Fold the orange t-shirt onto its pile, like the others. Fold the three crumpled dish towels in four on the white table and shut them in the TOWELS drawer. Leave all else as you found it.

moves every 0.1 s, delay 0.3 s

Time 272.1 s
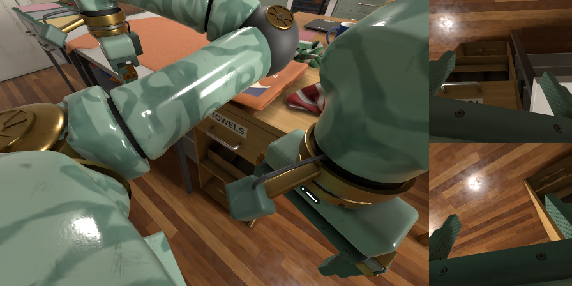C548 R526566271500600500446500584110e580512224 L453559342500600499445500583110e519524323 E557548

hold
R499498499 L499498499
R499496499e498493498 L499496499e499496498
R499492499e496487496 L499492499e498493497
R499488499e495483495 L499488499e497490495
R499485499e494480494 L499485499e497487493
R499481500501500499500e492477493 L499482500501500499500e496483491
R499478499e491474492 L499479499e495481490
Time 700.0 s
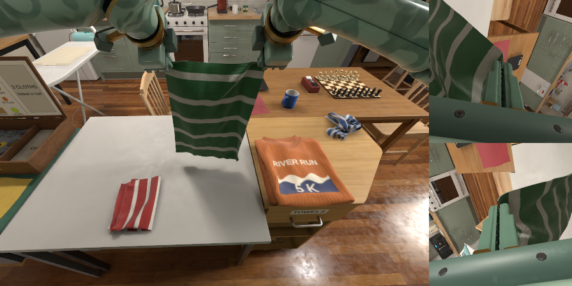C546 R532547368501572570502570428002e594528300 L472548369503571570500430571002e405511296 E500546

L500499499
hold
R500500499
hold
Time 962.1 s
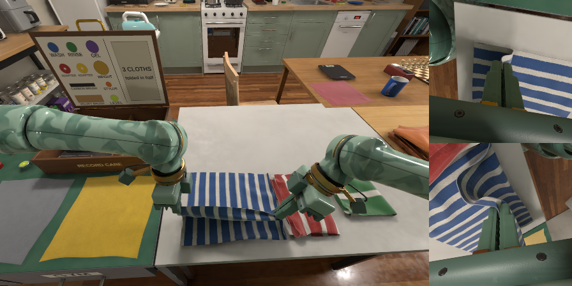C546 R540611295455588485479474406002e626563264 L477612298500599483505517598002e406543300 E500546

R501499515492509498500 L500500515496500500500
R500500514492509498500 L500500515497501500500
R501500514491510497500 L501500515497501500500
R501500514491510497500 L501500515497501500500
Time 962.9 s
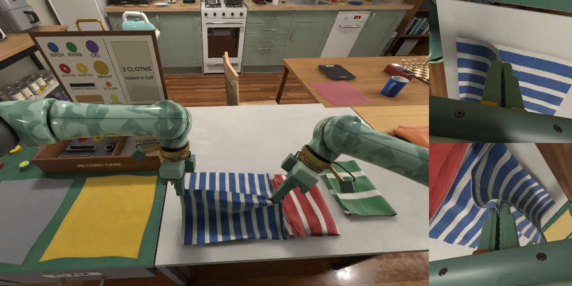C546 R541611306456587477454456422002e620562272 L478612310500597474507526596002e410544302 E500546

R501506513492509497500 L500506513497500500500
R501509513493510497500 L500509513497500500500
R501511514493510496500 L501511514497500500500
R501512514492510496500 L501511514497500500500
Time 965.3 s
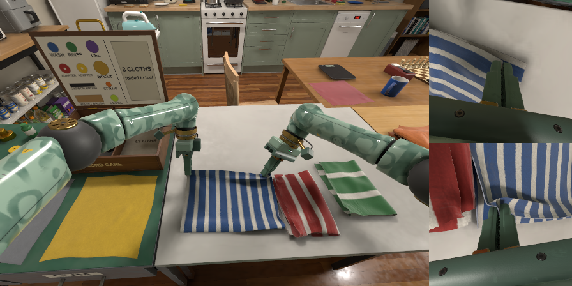C546 R543626334453580464420444480002e600566290 L480627335500589455505545589002e436557305 E500546

R500506503 L500504501
L499502500
hold
hold
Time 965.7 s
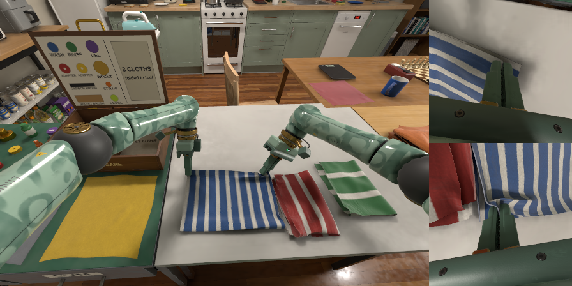C546 R543628336451580464419443483002e597567291 L479629336500588453504547588002e440559305 E500546

hold
R500499500499500500516 L500499500500500500514
hold
hold
hold
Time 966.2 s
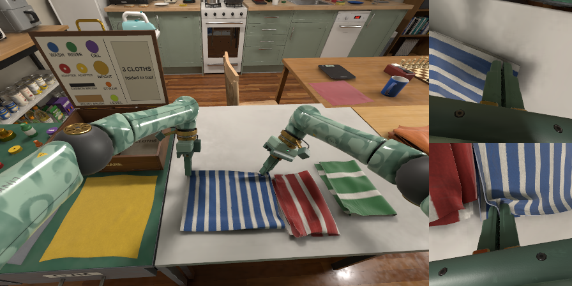C546 R543628337451580464419443483002e596567291 L479630337500588453504547588002e441559305 E500546

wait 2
R500499503 L500499503
R501499509501501501500 L500498509502499500500
R503496517503500500500 L501495515505499501500
R505492524505499497500 L502490521509498502500
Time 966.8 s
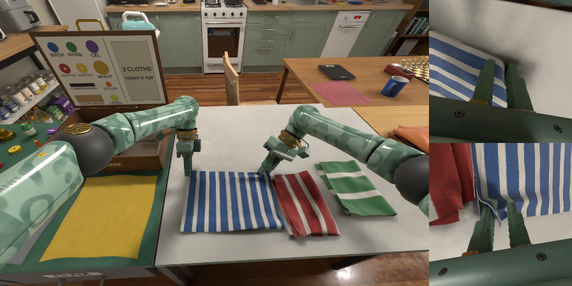C546 R543628337451579464419443484018e596567292 L479630337500588453504547588016e441559305 E500546

R503488522508497496503 L503487519510496502503
R501486513509493496500 L502486511509494502500
R501485505510489497500 L502485503507493502504
R499483501510487498500 L502485498505492502500
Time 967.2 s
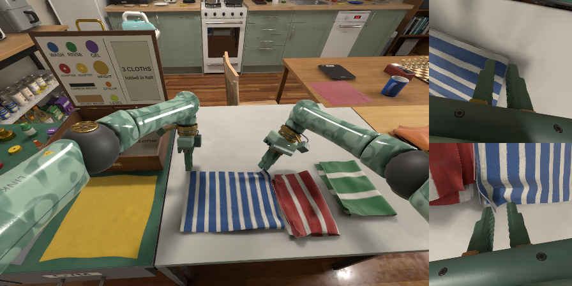C546 R544627343452581466419445482018e591566295 L480628343500591459502541591016e444557305 E500546

R498484499509486498504 L502486495504492502503
R497484499509486498500 L502486494504492502500
R496484499510486498500 L501486494504491502500e485484501
R496485498510486498500 L501488493504491502500
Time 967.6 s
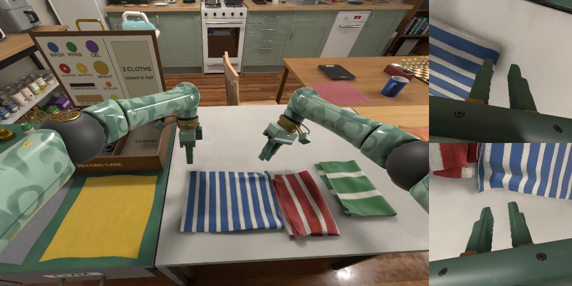C546 R545621347460587472421452463021e592562296 L481622346500595469492531595021e438552306 E500546

R496486498509486498505 L501488492504492502505
R496487498509486498500 L501489492503492502500
R495489499509485498500 L500490492503491502500
R494492498508485499500 L500491492503490502500
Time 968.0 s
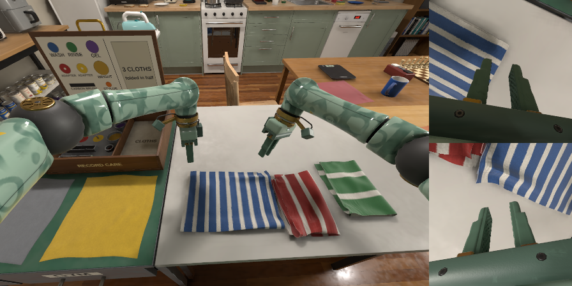C546 R543615347468592477429461441025e594559296 L481617343500597475479525595024e431546307 E500546

R493493498506484500503 L500492491502490502504
R493493498505484500500 L500492490502490501500
R492493498505484500500 L499492489502491501500
R490493497506484500500 L499492488502491501500
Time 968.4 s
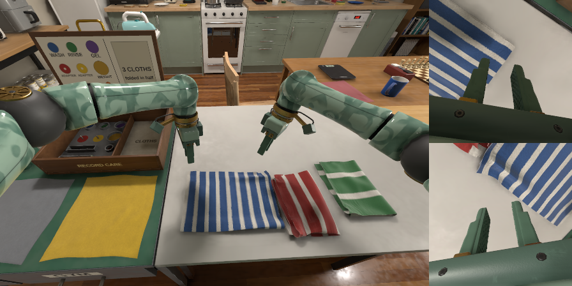C546 R541610347475595483443471423030e594557296 L482613340500598480466519592029e426542306 E500546

R490494497506484500504 L499493487502490501503
R489495497505484500500 L499493487502490501500
R488495497505484500500 L499493486501490501500
R487494497506484500500 L499493485501490501500
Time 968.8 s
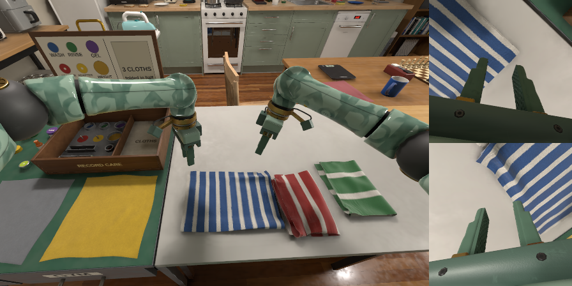C546 R538608346479596485463478410033e593556297 L481609336501599483453515587033e422538305 E500546

R487494497506484500503 L498493485502490501504
R486495496505484500500 L498493485502490501500
R485496496505484500500 L499494485502490501500
R486496497506484500500 L499495486502490501500
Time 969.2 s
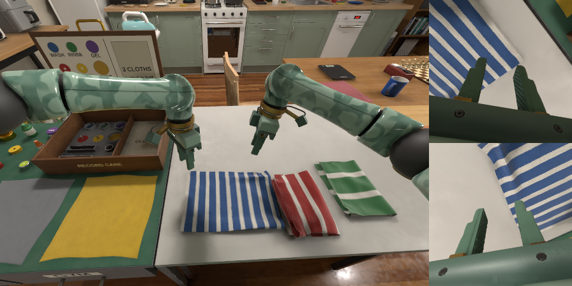C546 R533605345482598488486485402037e590557298 L481607330501599486440512579036e418533304 E500546

R486496496506484500504 L499495486502491501503
R485496496506484500500 L499495485502491501500
R484497496506484500500 L499496485502490501500
R484497496505484500500 L499497486502490501500
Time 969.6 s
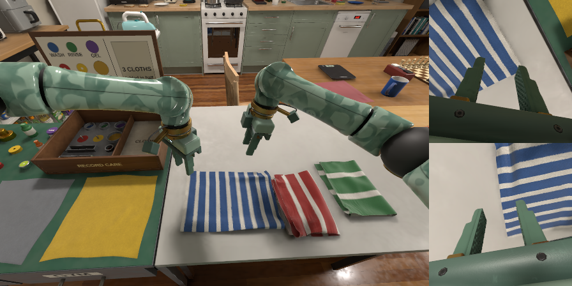C546 R527604344485598491509493401040e587557299 L480604324501599489429509570040e414529303 E500546

R485498496505484500503 L499497488501490501504
R485498497506484500500 L500497488501490501500
R485498497505484500500 L500497489502490501500
R485498496503484499500 L500498489501491501500
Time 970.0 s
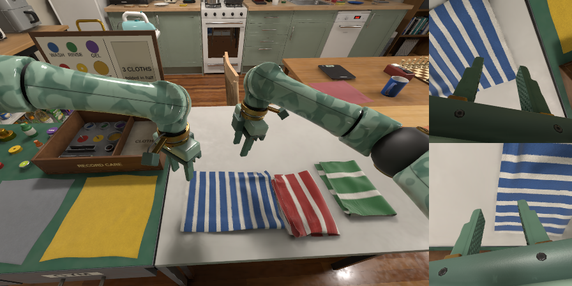C546 R520603343486599496533501406044e583558300 L479603318501600493419505559043e412525301 E500546

R484499496502483498500 L500498489501491500500
R484499497501483498500 L501499490501491499500
R484498496501483498500 L501499490501492499500
R484498496502484498500 L500498490500492500500
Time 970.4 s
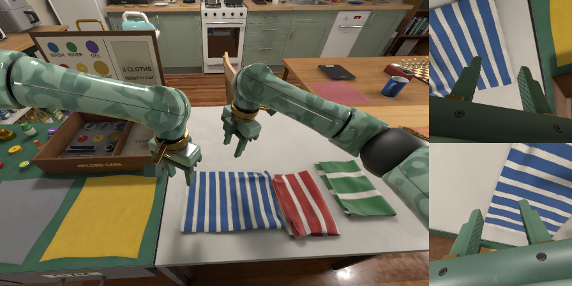C546 R514602342487599499554506416047e579559302 L479602314500600495412503547047e412522300 E500546

R483498496502484498500 L500498490500491500500
R482498496501483498500 L500499491501491499500
R482499496501483498500 L500499491501491499500e501493498
R482499496502483498500 L500499491500492500500
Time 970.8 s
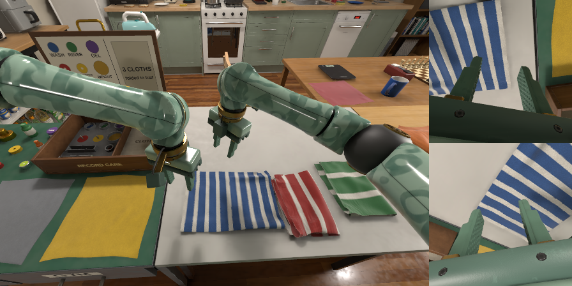C546 R507601340491600498573505432047e572558303 L479601309501600496406503535047e411520300 E500546

R482499496502484498500 L501499491500492500500
R481498496501483498500 L501498492501491499500
R480499495501483498500 L500499491501491499500
R480499496502483499500 L500499492501491499500
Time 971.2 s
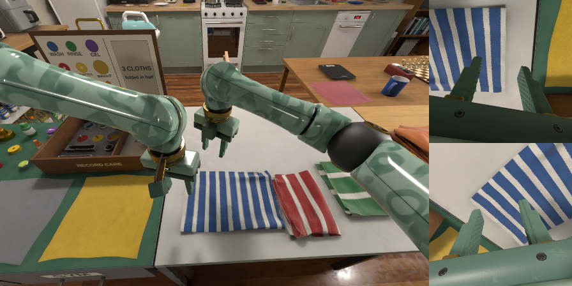C546 R499600339495600498588504453047e564558304 L479600305502600497403503523047e411516298 E500546

R480499496502484499500 L500499492501492500500
R480499496501484498500 L500499492500492500500
R482499496501485498500 L500500493500493500500
R486500497501489499500 L500500495501494499500
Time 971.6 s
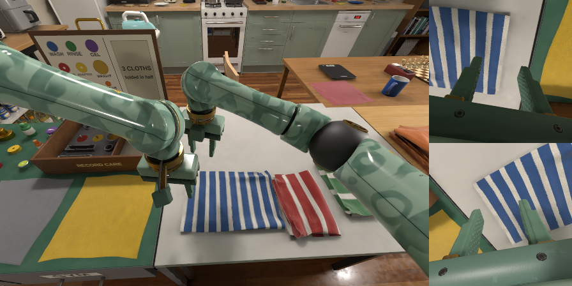C546 R491600337498600499597502476047e555557304 L479600302503600499401504510047e411514298 E500546

R492500498501493500500 L501499497501496500500
hold
hold
hold
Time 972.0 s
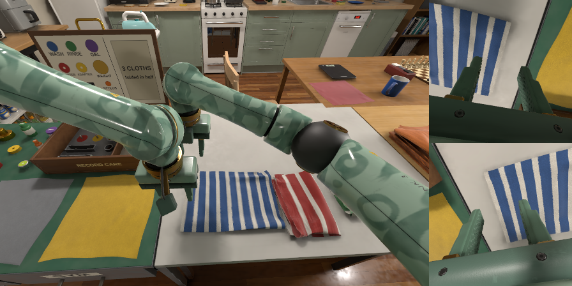C546 R484600336501600500600499497047e546557303 L479600299504600500400504499047e412512297 E500546

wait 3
L500500499
hold
hold
L501499499
hold
R500500499 L500500499
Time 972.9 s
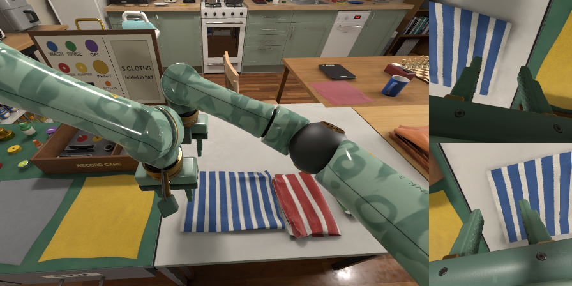C546 R483600336500600500600500499047e545557303 L479600299503600500400503498047e412512297 E500546

R500505500 L500505500
R500514500e501508504 L500514500499500499500e501509504
R500522500e503514508 L500522500e503515507
R500526501499500500500e504518510 L500525501e504518508
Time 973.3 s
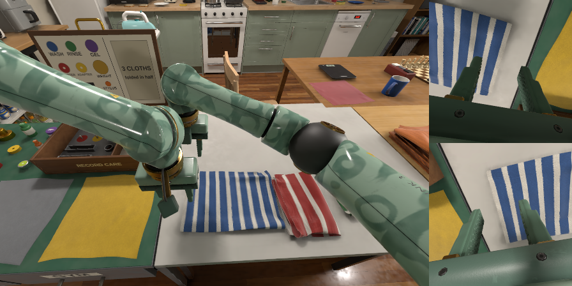C546 R483600336500600500600500499047e545557303 L479600299503600500400503498047e412512297 E500546

R500523501e504518510 L500523500e504517508
R500519499500500500500e504517510 L500519499e503516507
R500517499e505516510 L500518499e503514507
R500517499e505514511 L500517500e504512506
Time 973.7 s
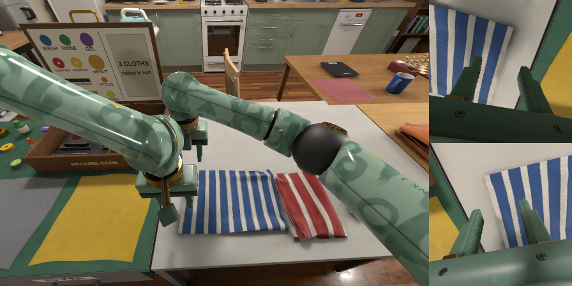C546 R483603333501600499600499500047e547556302 L479603296504600499400504498047e413511296 E500546

R500513499501500500500e505510512 L500514499e504509505
R500504499e504502509 L501505499501500500500
hold
R500497499
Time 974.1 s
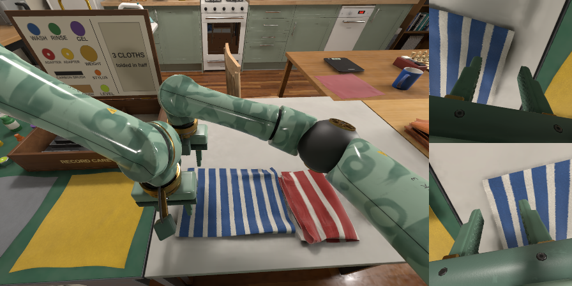C546 R483602328501600499600499500047e549554301 L479602291504600499400504498047e414508295 E500546

L500500499
hold
R500501500
R500504499 L500503499
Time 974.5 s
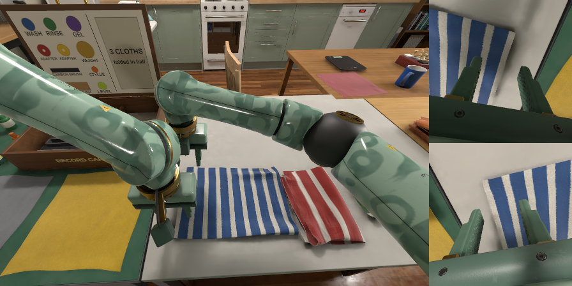C546 R483599327501600501600499500047e550551303 L479600290504600500400504498047e415506294 E500546

R500507499500500499500 L501507499
R500512500 L501512498500501500500
R499514500500500498500 L502515498
R499515500 L502516498
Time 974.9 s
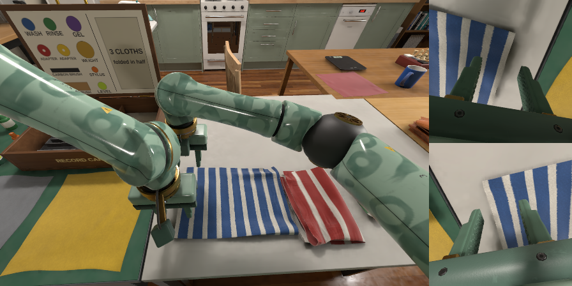C546 R483601327501600500600499500047e550552302 L479601290504600500400504498047e415506294 E500546

R498515500500500498500 L502515499
R499516500 L502515498500501499500
R499515500500500499500 L502515498
R499512500500500499500 L502512498
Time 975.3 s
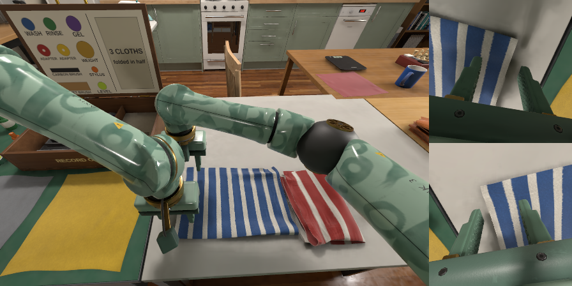C546 R482607327503600500600497500047e548555302 L480607289504600500400504499047e417510296 E500546

R499508500 L501508499
R500504499 L500504499
hold
hold
